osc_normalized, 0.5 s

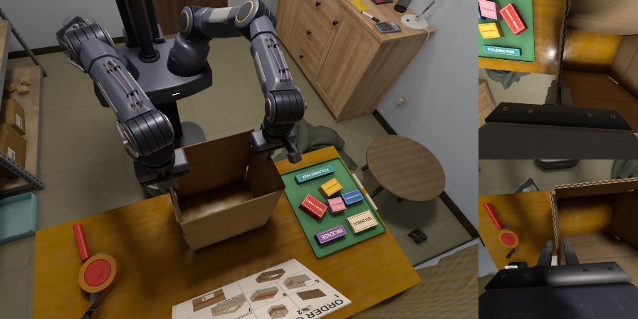R 655 -42 311, 0 0 -100, -2 100 0, 22. L 639 240 294, -8 0 -100, 2 -100 0, 5. Base. Camera 973 -10 918, -47 23 -85, 34 94 7

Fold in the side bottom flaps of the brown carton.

[0.001, 0.000, 0.001, 0.006, 0.003, -0.002, -0.27, 0.002, -0.001, -0.002, 0.002, -0.008, -0.001, -0.50, 0.000, 0.000, 0.000]
